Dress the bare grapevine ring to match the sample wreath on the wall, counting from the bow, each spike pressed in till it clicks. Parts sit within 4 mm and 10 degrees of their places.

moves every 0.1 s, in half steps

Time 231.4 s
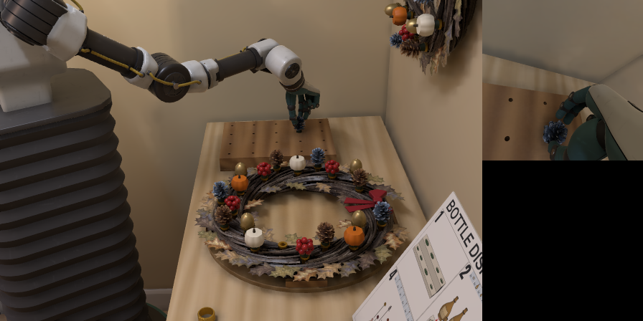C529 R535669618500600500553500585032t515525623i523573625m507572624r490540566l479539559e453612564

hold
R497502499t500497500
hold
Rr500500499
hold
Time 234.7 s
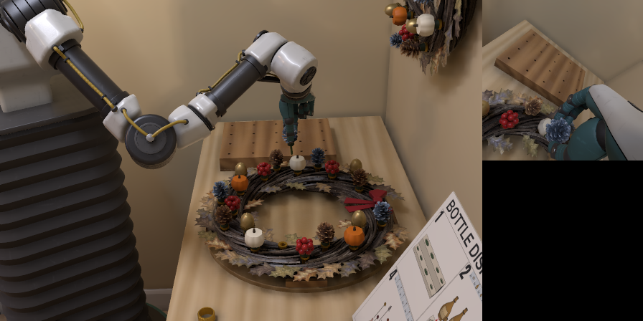C529 R524642539501600500507500600027t515525624i524566625m506567626r490543556l478542551e454617489

R478496376500482500500t501516496i499494498m500492497
R478496376499480503500t501513497i499495499m500493498
R479496375499480503500
R479496375500480500500
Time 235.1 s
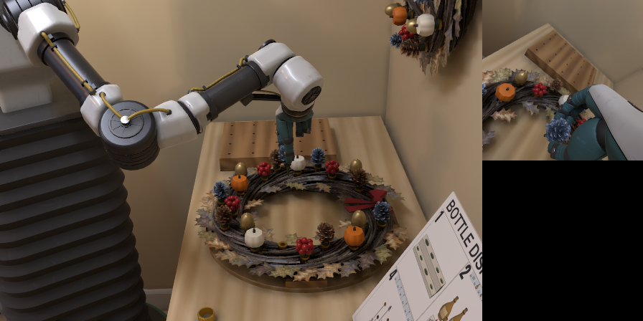C529 R521642515500600500494500600028t515525624i524567625m506568626r490543556l478542551e450601468

R479498375500482500500
R478498376500482500500
R478508380500480500500
R480524386500480500500
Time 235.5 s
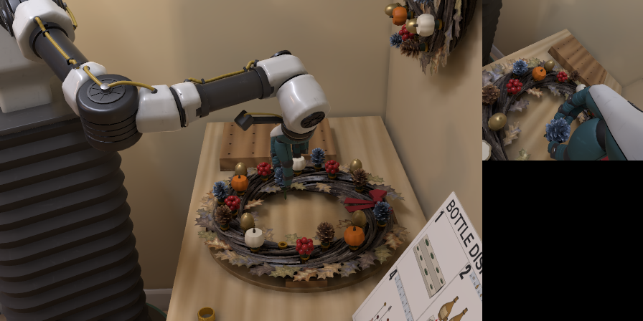C529 R517642492501600500482500598028t515525624i524567625m506568626r490543556l478542551e447586457

R482542409498480501500
R488554441498482501500t501514496i499494498
R493546475498484501500t501516496i499493498m500492497
R496526495t501518495i499492498m500491497
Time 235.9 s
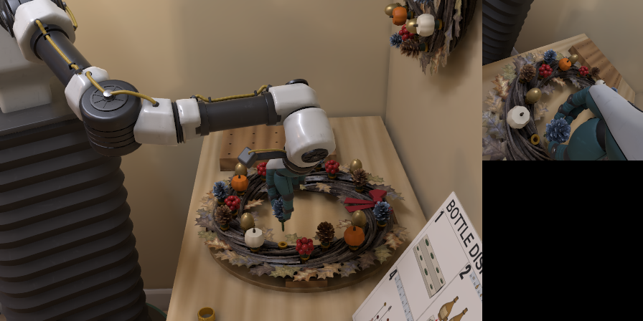C529 R516652478500600501471499596027t515525624i524567625m506568626r490543556l478542551e448591460

Rt501516496i499493499
Rt500513497i499495499m500493498
hold
hold
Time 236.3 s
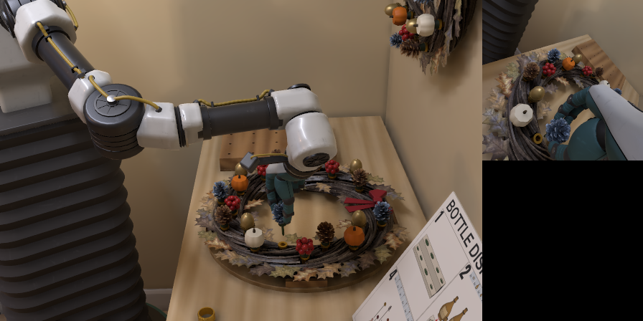C529 R515653478500600500469500595028t515525624i524567626m507568626r490543556l478542551e448593461

hold
R496512502
R496526502
R496538502
